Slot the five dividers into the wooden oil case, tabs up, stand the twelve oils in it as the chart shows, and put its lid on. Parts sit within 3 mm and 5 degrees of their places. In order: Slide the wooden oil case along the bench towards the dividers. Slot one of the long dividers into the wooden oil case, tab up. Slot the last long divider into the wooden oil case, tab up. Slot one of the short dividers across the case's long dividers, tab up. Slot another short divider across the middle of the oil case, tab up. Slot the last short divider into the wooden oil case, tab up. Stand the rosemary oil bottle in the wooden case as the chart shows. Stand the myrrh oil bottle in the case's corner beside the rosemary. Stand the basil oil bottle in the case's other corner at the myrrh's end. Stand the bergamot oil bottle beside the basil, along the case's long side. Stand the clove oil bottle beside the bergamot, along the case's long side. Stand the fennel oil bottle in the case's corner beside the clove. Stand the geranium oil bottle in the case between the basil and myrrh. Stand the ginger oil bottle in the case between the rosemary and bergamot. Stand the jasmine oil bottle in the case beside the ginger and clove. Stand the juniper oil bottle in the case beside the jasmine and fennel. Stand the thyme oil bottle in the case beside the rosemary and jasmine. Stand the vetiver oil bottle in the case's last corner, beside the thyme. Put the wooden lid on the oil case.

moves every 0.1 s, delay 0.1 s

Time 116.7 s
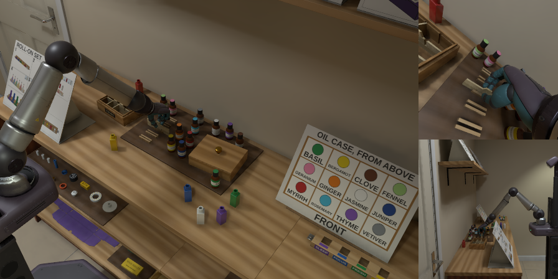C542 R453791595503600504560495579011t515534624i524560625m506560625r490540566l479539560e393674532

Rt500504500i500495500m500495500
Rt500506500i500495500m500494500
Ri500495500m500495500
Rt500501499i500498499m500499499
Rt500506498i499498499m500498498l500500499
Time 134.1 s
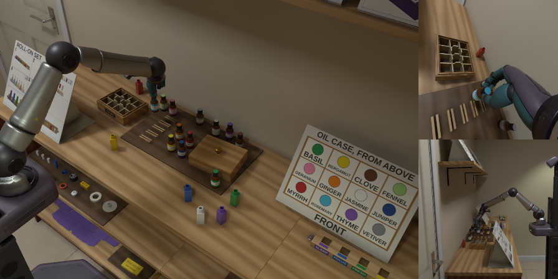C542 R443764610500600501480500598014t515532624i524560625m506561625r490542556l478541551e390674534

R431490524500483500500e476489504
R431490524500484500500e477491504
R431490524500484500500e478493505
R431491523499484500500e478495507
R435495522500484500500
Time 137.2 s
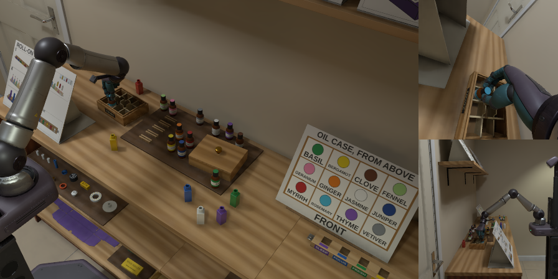C542 R400781627499600501446499584014t515532624i524560625m506561625r490542556l478541551e381678544

hold
hold
Rt501512497i499494498m500494498
R500499498t500504499i500498499m500498499
Rt500499500i500501500m500501500
R500496498t500497500i500504500m500503500
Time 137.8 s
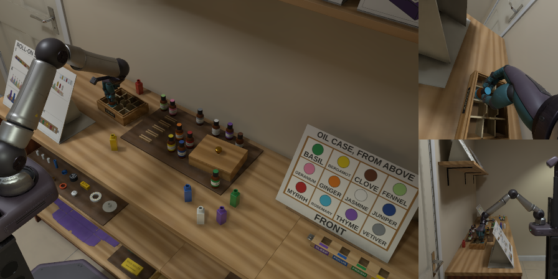C542 R400781627499600501446499584015t515531624i524560625m506561625r490542556l478541551e381678544

R500487499t500495500i500505500m500505500e500495496
R502477497500501500500t500495500i500507500m500507500r500500503l500500503e498491492
R515471490500505500500t500497500i500505500m500505500r500499504l500499503e499486487
R530470480499510500500m500502500r500500505l501498506e501484483
R545476471498515500500r500499504l500499504e505485482
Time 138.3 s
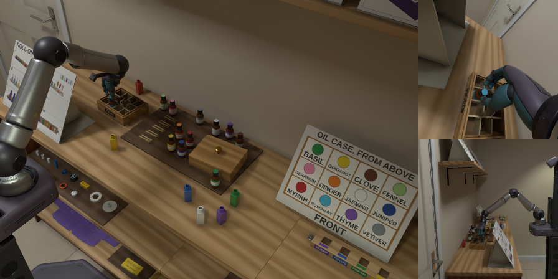C542 R402775626499600501448499586028t515525624i524568625m506569625r490542559l478541554e380674540

R554484466497517500500r500500503l500500503e508488482
R557490463497519500500r500500502l500500502
R558492463497519500500r500500502
R559492462497520500500
R559492462497520499500l500500501
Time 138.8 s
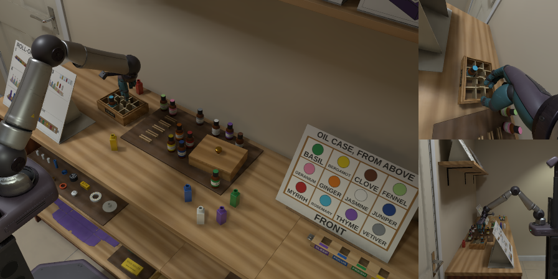C542 R423769612499600497471502596029t515525624i524569625m506568625r490541564l478539558e384670533

R559493462497520499500r500499501
R558493463497520499500e513500491
R558493463497520500500r500499501e515501492
R559493463497520500500e515503493
R559493463497520500500r500500501e515506496
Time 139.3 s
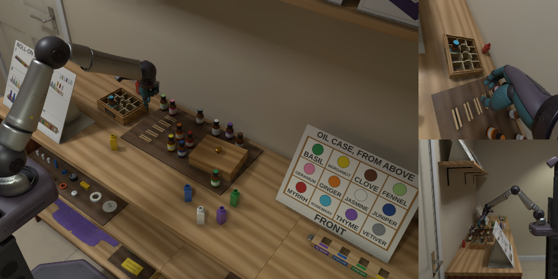C542 R447766597498600493499507600029t515525624i524569625m506568625r490540565l478539559e388670530

R558494462497520499500e515508497
R558493462497520499500e516509497
R558493462497520499500e518511498
R558493463497520499500e520514499
R557496464497519499500e522516499
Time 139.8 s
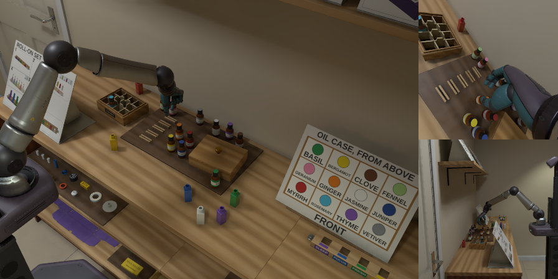C542 R471764581496599490527511596029t515525624i524569625m506568625r490540566l478540559e395673528

R550502468497516499500
R540510474498513500500
R525515483499509500500
R512516491
R504512496
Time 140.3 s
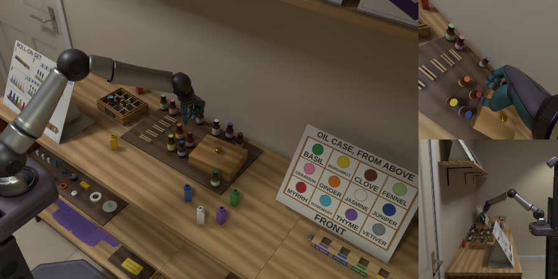C542 R488767570493599488545514588029t515525624i524569625m506568625r490540566l478540559e403680528

R500508498
hold
hold
hold
hold
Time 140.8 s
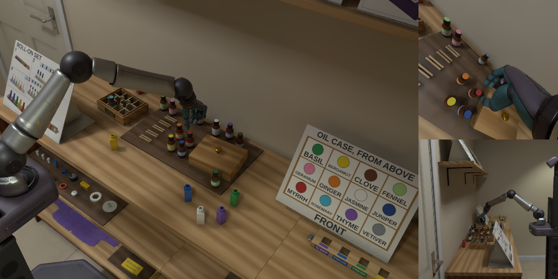C542 R488769570494599488546513588029t515525624i524569625m506568625r490540566l478540559e403680529

hold
hold
R499499500
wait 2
R497508499
R496516498
R496525498
R498527498
R499524498
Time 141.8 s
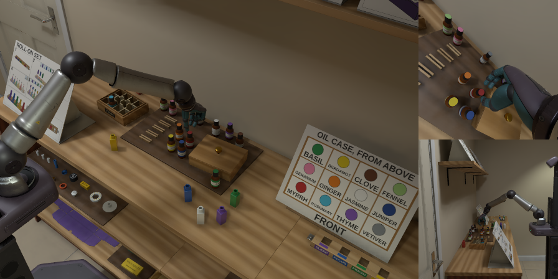C542 R487775570494599488546514588029t515525624i524569625m506568625r490540566l478540559e404682530

R499518499
R499510499
hold
hold
R499500499
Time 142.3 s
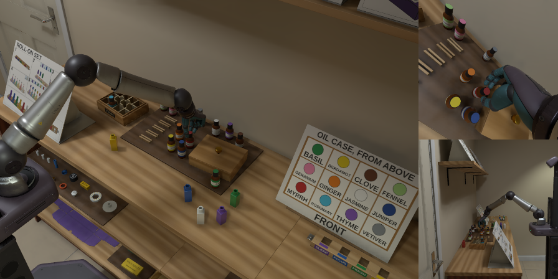C542 R487781570494599488546513588029t515525624i524569625m506568625r490540566l478540559e405684530

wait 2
Rt500504500i500496500m500496500
hold
Rt500504500i500496500m500495500
Rt500504500i500496500m500495500
Ri500496500m500495500
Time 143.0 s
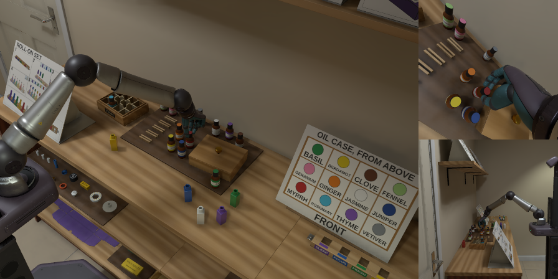C542 R487781570494599488546513588020t515529624i524564625m506564625r490540566l478540559e405684530

Rt500504500i500496500m500500501
Rt500499500i500496500m500501500
Rt501503499i500499500m500497499
Rt501510497i499496498m500494497r500500498l501500499
Rm500494498r500500497l501500497
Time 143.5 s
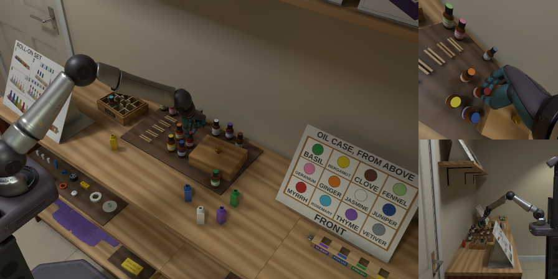C542 R487781570494599488546513588017t515530624i524561626m506562625r490540566l478540559e405684530

R499494499t501511497i499496498
R499483499t501512497i499495499r500500497
R497469501m499494498r500500497l500500498e492487496
R493455504l500501498e486481496
R484448510i499493498m500493497r500500497l501501498e478476497
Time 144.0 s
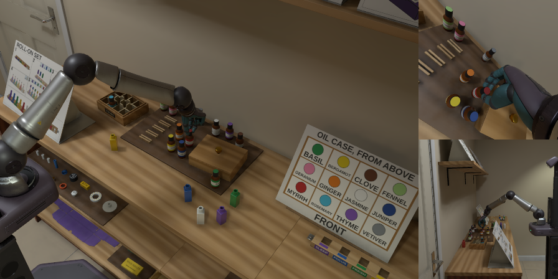C542 R487775570494599488546513588015t515532624i524562625m506561626r490540561l479540555e403681529

R472449517t501513496i499492497m500493497l500501498
R460456525499499500500t501515495i498491497m500492496r500501497l500501498
R452466530i498492497l500500498
R446476534r500501498l500501498
R444483535
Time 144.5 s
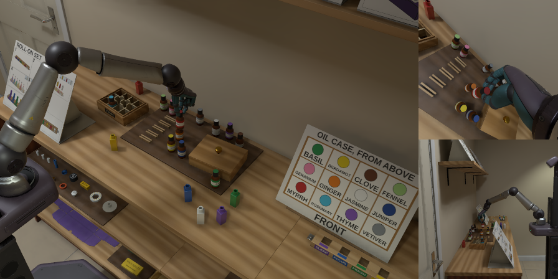C542 R474758579494599488545514588014t515532624i524561625m506561625r490541558l479541552e388670531

R442488536e461484505
R442491536r499501499
R442493536
R442493536
R442493536
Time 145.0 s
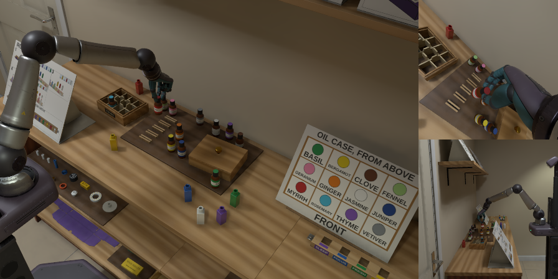C542 R451754594494599487545514588014t515532624i524561625m506561625r490542556l478542551e372665534

R442493536
R442493536
R442494536e457505513
R442493536e454509516
R441494536e451514518
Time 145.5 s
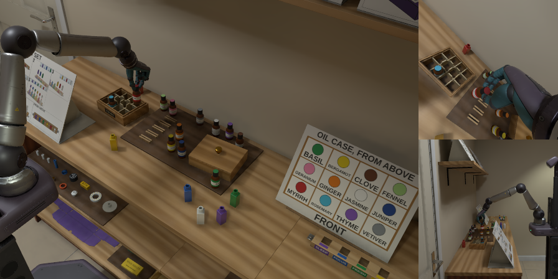C542 R428751610494599487545514588014t515532624i524561625m506561625r490542556l478542551e356665538

R442493537e453515516
R442493536e454518516
R443496536e458519514
R443502535e459523515
R450512531e464525516
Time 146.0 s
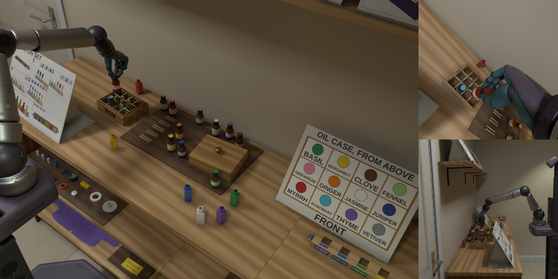C542 R404749625494599487545514588014t515532624i524561625m506561625r490542556l478542551e338672544

R461523523
R475528514
R488525507
R495518502
R499511499
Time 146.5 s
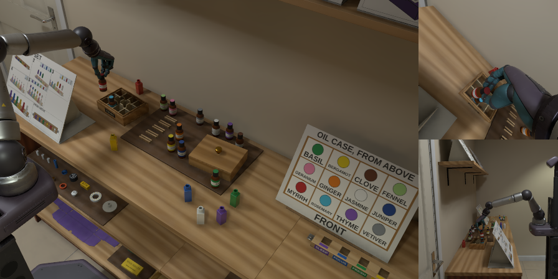C542 R392758634494599487545514588014t515532624i524561625m506561625r490542556l478542551e331679549

Rt500514495r500501499
hold
hold
hold
hold
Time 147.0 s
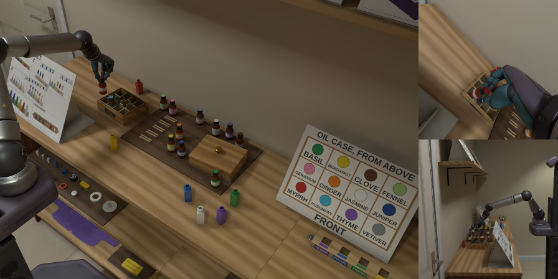C542 R391760634494599487545514588014t514532624i524561625m506561625r490543556l478542551e330680550

hold
R501499498
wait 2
R502504499502500498500
R504510500504500496500
R503519499
R502525499
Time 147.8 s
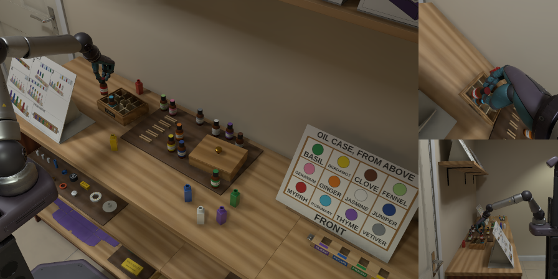C542 R393763634497599490545510588014t514532624i524561625m506561625r490543556l478542551e330680550

R501527499501500499500
R501525499
R500526498
R500527498
R500525498
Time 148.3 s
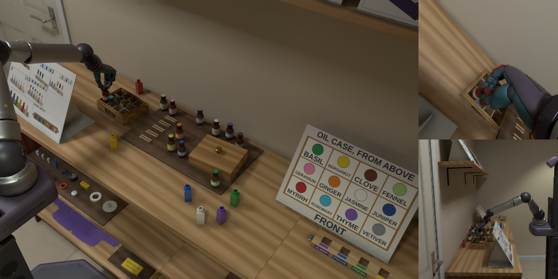C542 R393775634498600490545510589014t514532624i524561625m506561625r490543556l478542551e330684553

R501520499e505507506
R500515499e505505504
R500509499
R500505498
hold
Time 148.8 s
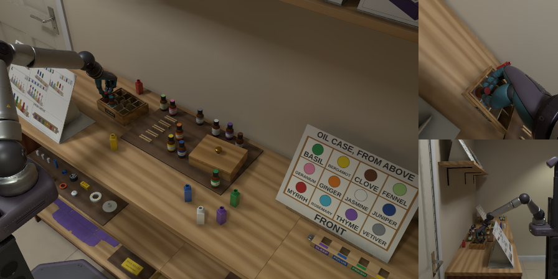C542 R393781634498600491545509589014t514532624i524561625m506561625r490543556l478542551e332686554

hold
Rt502515496
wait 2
R500500499t501508498i499496499m500496499
R500499499t500500499i500499500m500499500
Rt500498500i500502500m500502500
R500497499t500496500i500504500m500504500
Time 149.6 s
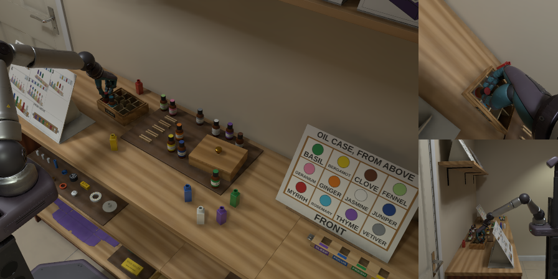C542 R393781634498600491545509589017t514530624i524561625m506561625r490543556l478542551e332686554

R500487498t500497500i500505500m500505500
R503476496
R514470485501501500500m500503500r500499501l500499501
R528472472501502500500t501499500i500502500m500502500r500499502l500500503
R541479460m500502500r500498506l500498505
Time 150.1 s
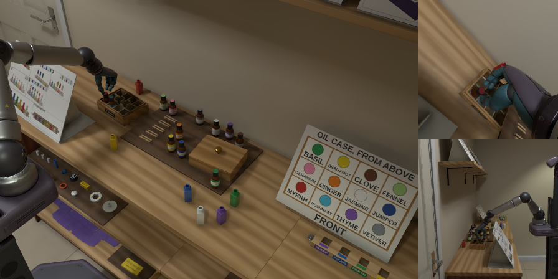C542 R396773631498600491546509588025t514527624i524567625m506567625r490542557l478541552e332681551

R548487453501503500500r500499504l500499503e528473484
R550493450501503500500l501498505e532474484
R550495449501503499500r500500502e534476484
R551495449501503499500l501499503e534479485
R551495449501503499500r500500502l500500502e535482485
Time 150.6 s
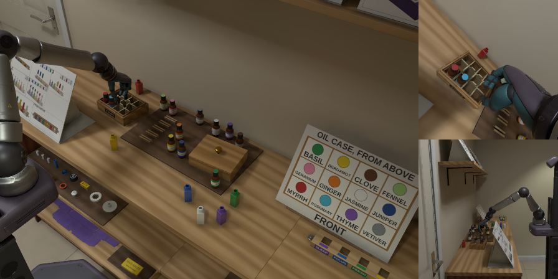C542 R416770611498600493550507586027t515526624i524568625m506568625r490541562l479539558e345671544

R551496449501504500500r500500502e535485485
R551496449501504500500r500500502e535488485
R551496449501504500500r500500502e535490486
R551495449r500500502
R552496449501503499500
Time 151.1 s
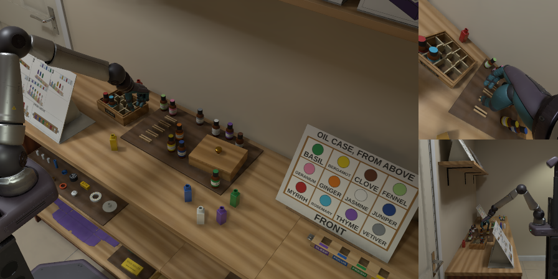C542 R436768591498600494554506584027t515526624i524568625m506568625r490541565l478539560e359665538

R552496449501503499500
R552496449501504499500
R551496449501504500500
R551495449501503500500
R551496449501503500500
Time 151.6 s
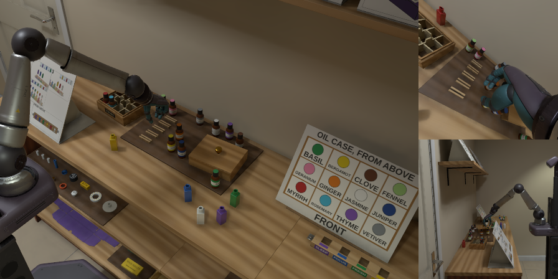C542 R457767571498600496558504581027t515526624i524568625m506568625r490541566l478539560e373665534

R551496449502503499500
R551496449502503499500
R551496449501504499500e539510486
R551495449501504499500e540512486
R551496449
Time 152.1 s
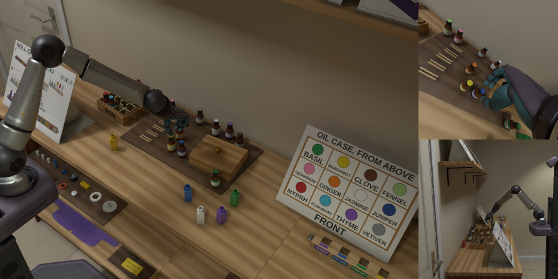C542 R478765550499600497562503579027t515526624i524568625m506568625r490541566l478539560e388669529

R551496449501503500500
R551496449501503500500
R550496449502504500500
R550496450502504499500
R549498451
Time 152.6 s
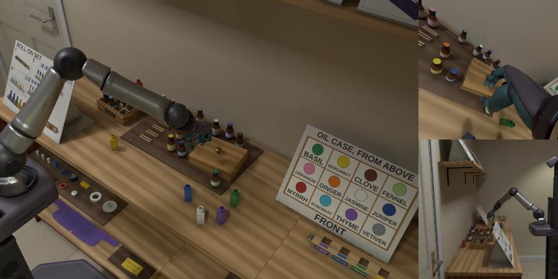C542 R498764530499600499565501576027t515526624i524568625m506568625r490541566l478539560e404676522

R543505457501503499500
R535512464
R522517477
R511517488
R503513496
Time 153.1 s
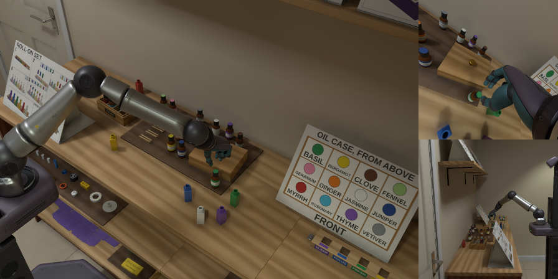C542 R512768516499600500567500574027t515526624i524568625m506568625r490541566l478539560e416686515

R499508499
hold
hold
hold
hold
hold
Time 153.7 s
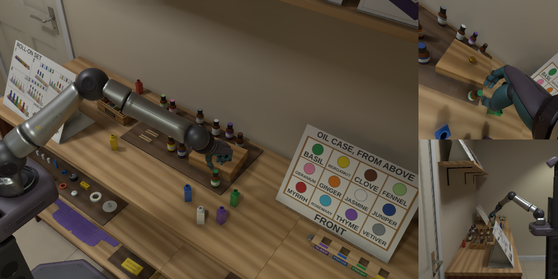C542 R512771516500600500567500574027t515526624i524568625m506568625r490541566l478539560e417686515

hold
R498499500
R497499501
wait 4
R500507500
R500515500500501500500
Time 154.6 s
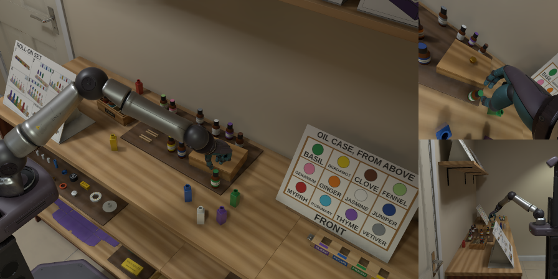C542 R511771517500600500567500574027t515526624i524568625m506568625r490541566l478539560e417686515

R500522500
R499525500
R499521500
R499516499
R499510499
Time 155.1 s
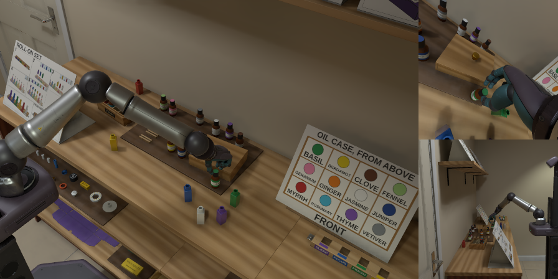C542 R512779517500600500568500574027t515526624i524568625m506568625r490541566l478539560e419690516

hold
hold
R499499500
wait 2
Rt500503500i500496500m500495500
hold
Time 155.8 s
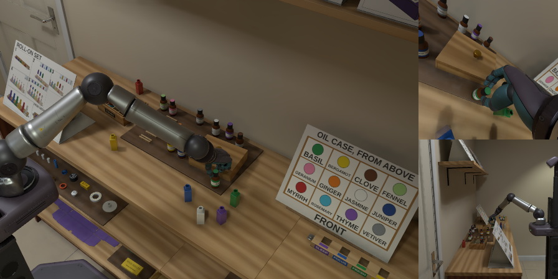C542 R512781517500600500568500573026t515527624i524567625m506567625r490541566l478539560e420691516

Rt500503501i500496500m500495500
Rt500503501i500496500m500495500
Rt500503500i500496500m500495500
Rt500505500i500496500m500499500
Rt500500499i500496500
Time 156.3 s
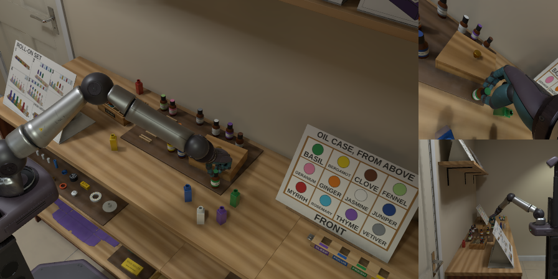C542 R512781517500600500568500573016t515530625i524561625m506562626r490541566l478539560e420691516

Rt500502499i499500500m500498499
Rt501508498i499498499m500494498r500500499l501500499
Rt502515496i499495498m500492497r500500497l501500497
R499493499
R499482500t501513496r500500497l501500497
R497467502r500500497l501500497
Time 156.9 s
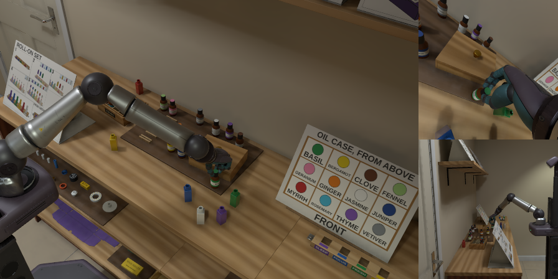C542 R512780517500600500568500573014t516531624i524560625m507561625r490540563l479539557e419690516

R493452507500499499500e483476500
R484446516500498500500t500514496i499494498m499492497r500500497l500500498
R474448528500497500500t500515495i499493497m499491496l500500498
R465458539500495500500t500517495i499492497m499490496r500501497l500500498
R459469547500494500500l500501498
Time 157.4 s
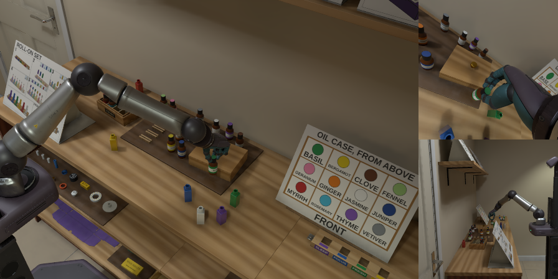C542 R507762523500600500566500575014t515532624i524559625m506561625r490540559l479539553e409679519

R456479551500494500500i498494498r500501498
R454486553500494500500r499501498
R453491554500494500500
R452493555500493500500t501516495i499493498r500501499l500501499
R452494555500493500500
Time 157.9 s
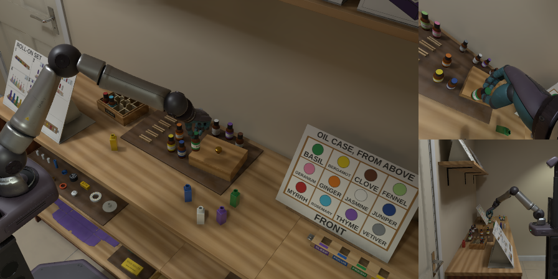C542 R490755544501600500560500580013t515532624i523560625m506561626r490542556l479540552e393670526

R453494555500493501500
R453495554500493501500e467488509
R453495554500493500500
R453495554501494500500
R453495554500494500500
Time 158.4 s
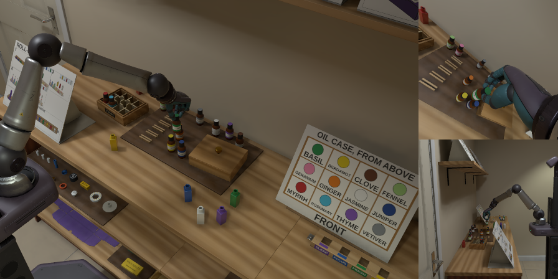C542 R471753567500600500552500586013t515532624i524559625m506561626r490542556l478541551e379665530

R453495554500494500500
R453494555500493500500
R453494555500493500500
R453494555501493500500
R453495554501494500500
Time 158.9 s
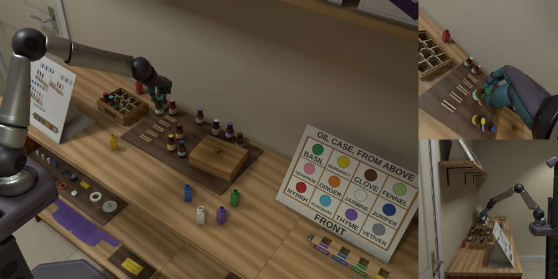C542 R453751590500600500544500590013t515532624i524559625m506561626r490542556l478541551e367665535

R454495554500494500500e478505511
R454495554500494500500
R454494554500493500500
R453494554501493500500
R453495554501493500500
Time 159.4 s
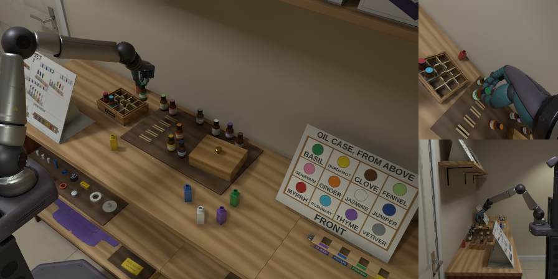C542 R434750613501600500535500594013t515532624i524559625m506561626r490542556l478541551e358667540

R453495554501494500500
R454495553500494500500
R454497553500494500500
R455502553500494500500
R459512547500494500500e492524521
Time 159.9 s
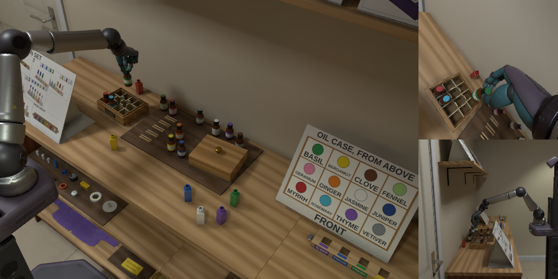C542 R416748636501600500527500596013t515532624i524559625m506561626r490542556l478541551e351675548

R467523537501495500500
R479528523
R489527511t500516495r499501500
R495519504
R499511500
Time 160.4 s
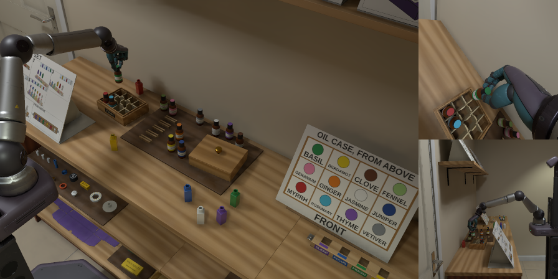C542 R405758649501600500522500598013t515532624i524559625m506561626r490543556l478541551e349682554

R500505499
hold
hold
hold
hold
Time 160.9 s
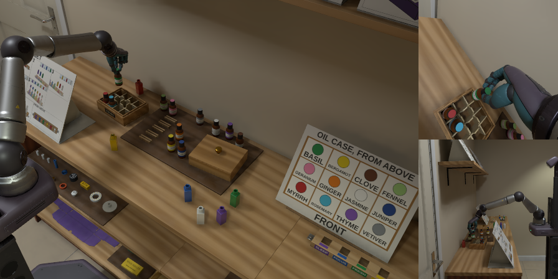C542 R405760649501600501522499598013t515532624i524559625m506561626r490543556l478541551e349682554

hold
hold
R501499497
R502499497
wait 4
R500509499
R500520500
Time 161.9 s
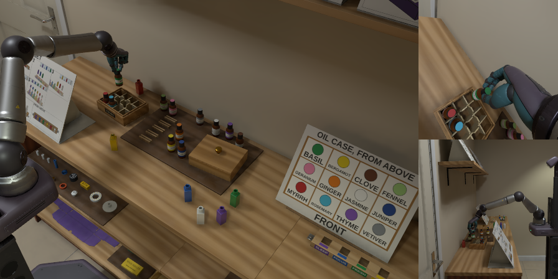C542 R405760648501600501522499598013t515532624i524559625m506561626r490543556l478541551e350682554

R500528499500500499500
R501530499
R501530498
R500531498
R500529499
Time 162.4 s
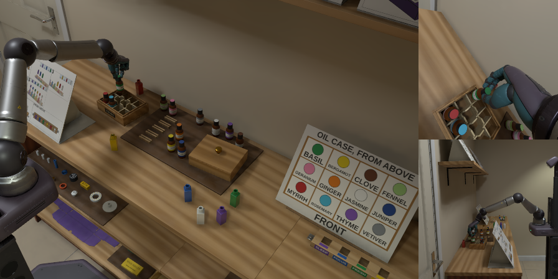C542 R405771649501600500522499598013t515532624i524559625m506561626r490543556l478541551e351687557

R500526499
R500520499
R500513498
R500507498
hold
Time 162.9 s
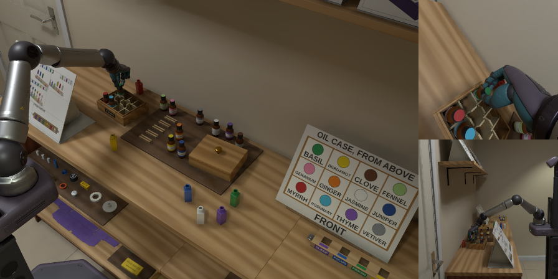C542 R405781649502600501522499598013t515532624i524559625m506561626r490543556l478541551e352690559

hold
hold
hold
Rt499512496i499495498m500492496
Rt500504499i500498499m500497499
R500498498t500499500i500501500m500501500
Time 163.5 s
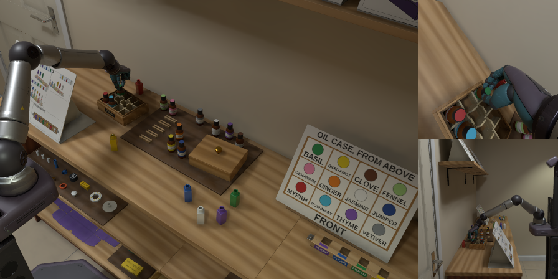C542 R405781649502600501522499598014t514531624i524559625m506561626r490543556l478541551e352690559

R500495498t500497500i500504500m500503500
R500486498t500496500i500506500m500505500e502494497
R502476496t501494500i500507501m500508500r500498503l500500503
R512471484t501497500i500505501m500505500r501497504l500499503
R523471470r500498506l501498506
